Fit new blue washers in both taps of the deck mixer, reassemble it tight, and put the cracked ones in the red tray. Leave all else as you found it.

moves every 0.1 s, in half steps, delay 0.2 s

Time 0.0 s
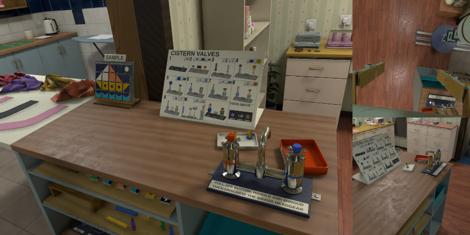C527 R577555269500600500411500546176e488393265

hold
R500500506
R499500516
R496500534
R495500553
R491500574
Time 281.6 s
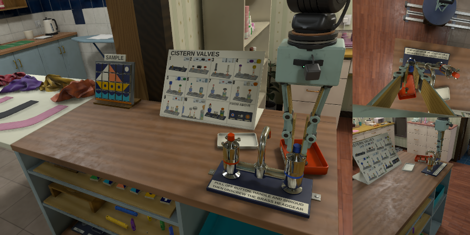C527 R565594386500600500411500545018e503422335

R500526500
R500518500
R501508499
R501506499
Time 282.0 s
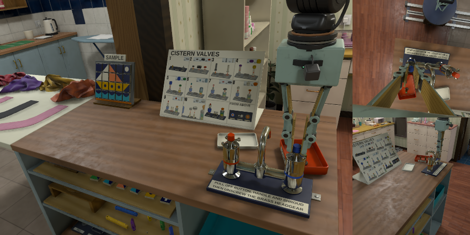C527 R565594386500600500411500545018e503422335

hold
hold
R500502500
R500498500
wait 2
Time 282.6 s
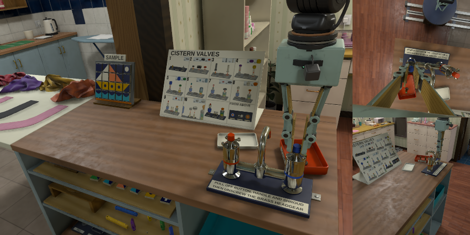C527 R565594386500600500411500545018e503422335

hold
R501498499500500500518
hold
hold
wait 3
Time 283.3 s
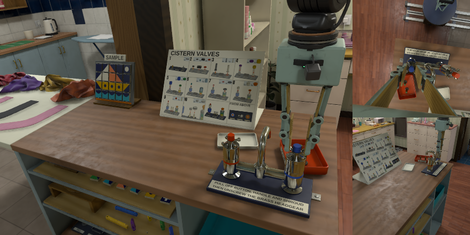C527 R565594385500600500411500545037e503422335

R500492500
R500478500
R497454500500500500540
R494430497500500500540
R481412494500500500540
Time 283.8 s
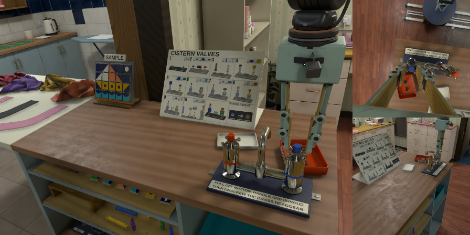C527 R565590385500600500411500545037e501420333

R460406487499500501540
R438418481499500501540
R421438476499500501540
R426464474499500501540
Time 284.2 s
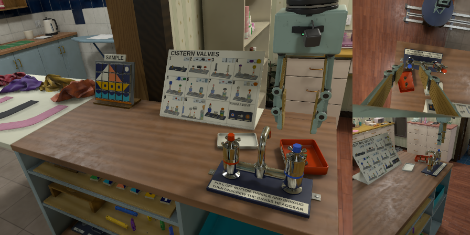C527 R559573384501600501411500546072e489408326

R446486482499500501540
R469500490499500504540
R486504495499500504540
R497500497499500504538
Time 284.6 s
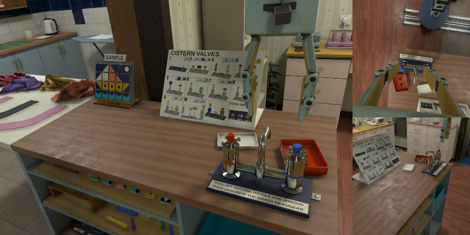C527 R546566379502600501411501546105e480401321

R500500500
R500500500499500501500
R500502500
hold
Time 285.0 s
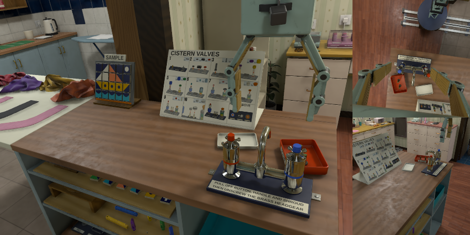C527 R545566379500600500411500546150e480401321

hold
hold
hold
hold
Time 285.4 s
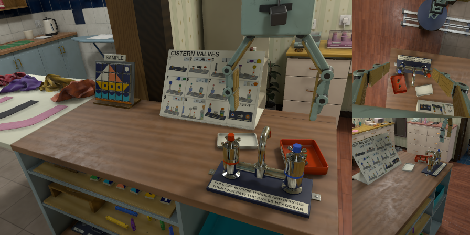C527 R545566379500600500411500546150e480401321

hold
hold
hold
hold
